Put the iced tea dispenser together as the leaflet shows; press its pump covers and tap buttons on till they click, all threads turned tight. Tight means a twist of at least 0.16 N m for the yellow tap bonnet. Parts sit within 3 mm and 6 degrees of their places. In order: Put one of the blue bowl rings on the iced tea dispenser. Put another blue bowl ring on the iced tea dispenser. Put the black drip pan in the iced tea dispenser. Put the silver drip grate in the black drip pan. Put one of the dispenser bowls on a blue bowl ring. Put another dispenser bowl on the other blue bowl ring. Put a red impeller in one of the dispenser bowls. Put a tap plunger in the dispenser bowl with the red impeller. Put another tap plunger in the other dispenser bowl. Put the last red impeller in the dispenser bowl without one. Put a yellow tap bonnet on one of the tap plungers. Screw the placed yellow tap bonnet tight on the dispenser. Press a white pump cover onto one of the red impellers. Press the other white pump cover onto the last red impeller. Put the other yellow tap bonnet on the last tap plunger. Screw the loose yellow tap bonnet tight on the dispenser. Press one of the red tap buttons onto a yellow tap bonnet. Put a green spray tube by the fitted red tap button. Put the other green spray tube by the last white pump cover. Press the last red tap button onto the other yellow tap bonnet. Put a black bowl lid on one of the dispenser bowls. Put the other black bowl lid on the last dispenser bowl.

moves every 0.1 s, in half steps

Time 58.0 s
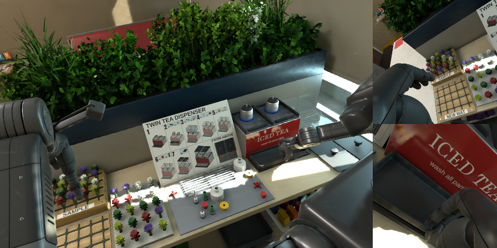C534 R587706468500600501467499594000t515539624i524551626m507552624r490540563l479540557e665627421 L428585342500600500552500415096t515512623i521394624m504394625r487393622l472396602e464573257

R504500501500498498500t502521492i497490496l501501498
Rm499492497r500500497l501501498
R500502500500500498500r500500497l500500498
hold
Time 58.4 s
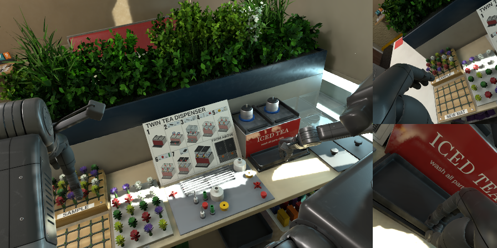C534 R588707468501600500467500594000t515540624i524552626m507553625r490540560l479541554e665627421 L428585342500600500552500415096t515512623i521394624m504394625r487393622l472396602e464573257

R500502500502500498500r500501497l500500498
R500502500502500498500
R500502500
R500500500500500498500r500501499l500501499
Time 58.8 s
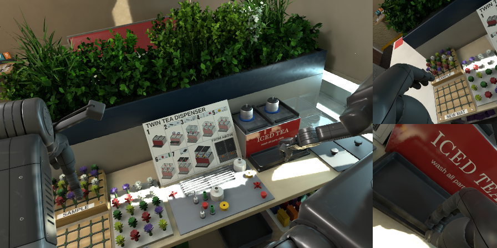C534 R588707468502600501467500594000t515540624i524552626m507552625r490541557l479541552e664628421 L428585342500600500552500415096t515512623i521394624m504394625r487393622l472396602e464573257

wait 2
Rt502515495i498492497m499494497
Rt500504499i499498499m500498499
Rt500499500i500501500m500501500
Rt500499500i500502500m500502500
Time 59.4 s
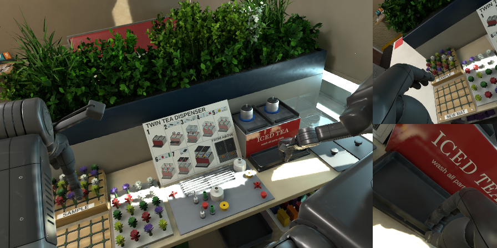C534 R588707468503600501467500594000t515538625i524553626m507553625r490542557l478542551e664628422 L428585342500600500552500415096t515512623i521394624m504394625r487393622l472396602e464573257

Rt500499500i500502500m500502500
Rt500498500i500502500m500502500
Rt500494500i500508500m500506500r500499502l500499501
Rt500490499i500509499m500508500r500500504
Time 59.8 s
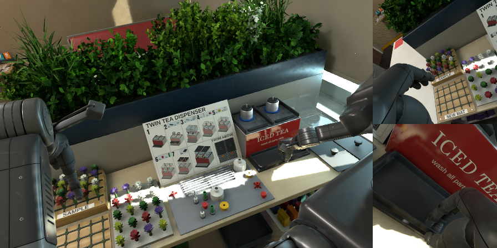C534 R588707468503600501467500594003t515537625i524555626m507555625r490542557l478542551e664628422 L428585342500600500552500415096t515512623i521394624m504394625r487393622l472396602e464573257

Rt500493499r500499503l500498505
Rt500498500i500503500r500499506l500500504
Rl500499503
Rr500500504l500500502
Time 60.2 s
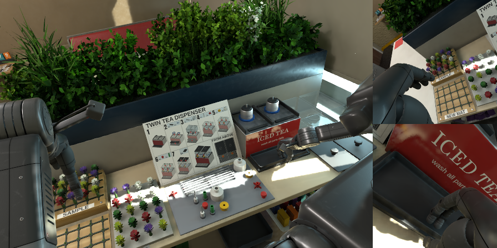C534 R588707468503600501467500594018t515530624i524564626m507563625r491540563l478540556e664628422 L428585342500600500552500415096t515512623i521394624m504394625r487393622l472396602e464573257

Rr500500502
Rr500500502l501500502
hold
hold
R498480500t500498500i500502500m500502501l500500501
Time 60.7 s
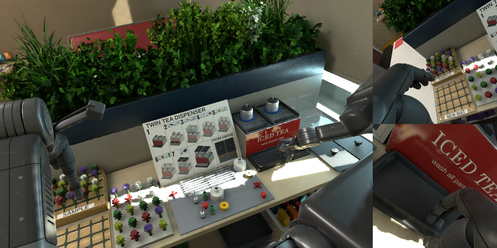C534 R588707468503600501467500594017t515530625i524563626m507563625r490540566l479540558e664628422 L428585342500600500552500415096t515512623i521394624m504394625r487393622l472396602e464573257

R494462499
R479450496500500502500m500502500
R459450488
R433448483
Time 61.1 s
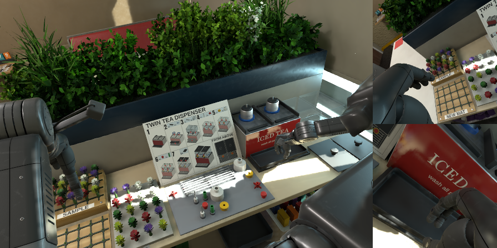C534 R584699467502600501467500594021t515529625i524565626m507565625r490540566l479540559e664626422 L428585342500600500552500415096t515512623i521394624m504394625r487393622l472396602e464573257

R414448481502500502500
R401454477e429502535
R397460474
R395466474502498502500
